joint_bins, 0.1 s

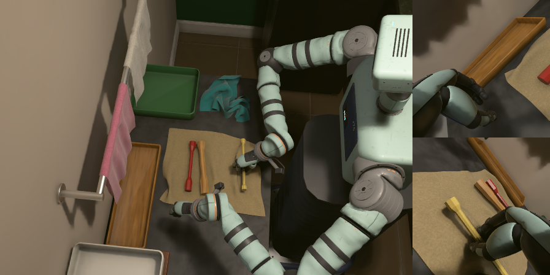R joints 57 22 -85 112 51 -108 129, 347 28 21, 0 0 -100, 99 16 -1, 2, tips 13 33 104, 18 47 105, 3 47 105. L joints 44 55 -48 103 62 -74 74, 526 222 93, -1 -8 -100, -100 5 0, 21, tips 13 -22 105, 17 -56 105, 3 -56 105. Torso joints 333. Base. Camera 439 671 1471, 3 -46 -89, -100 -9 2

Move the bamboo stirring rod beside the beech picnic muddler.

128 128 128 128 128 128 128 1 128 129 128 128 128 128 128 128 128 128 128 128 128 128 128 128 67 128 128 128 128 128 128 128 128 128 128 128 128 128
